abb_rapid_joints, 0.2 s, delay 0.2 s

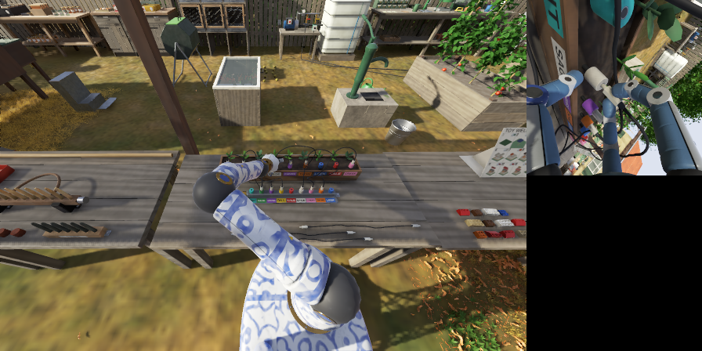R joints -61 66 -54 105 1 -5 65, 666 83 142, 73 -32 -60, 56 -21 80, 35, tips 0 -53 147, 12 -2 141, -12 -1 142. Torso joints 587. Base. Head 0 51. Camera 15 151 825, 63 0 -78, 0 -100 0
MoveAbsJ [-60.7,65.8,-53.8,105.2,0.5,-5.3,64.8], vmax, fine, tool0;
g_MoveTo 34.7;
Set_thumb [0.0,-52.6,146.7];
Set_index [11.6,-1.6,141.0];
Set_middle [-11.7,-1.4,141.9];
Set_torso [586.9];
Set_base [0.0,0.0,0.0];
Set_head [-0.3,51.1];

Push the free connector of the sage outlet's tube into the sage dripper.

MoveAbsJ [-60.6,66.7,-53.5,104.8,0.9,-5.5,65.0], vmax, fine, tool0;
g_MoveTo 32.8;
Set_thumb [0.0,-52.7,147.2];
Set_index [-9.9,-4.3,128.8];
Set_middle [9.7,-4.8,129.0];
Set_base [0.1,0.1,0.0];
Set_head [-0.2,51.1];
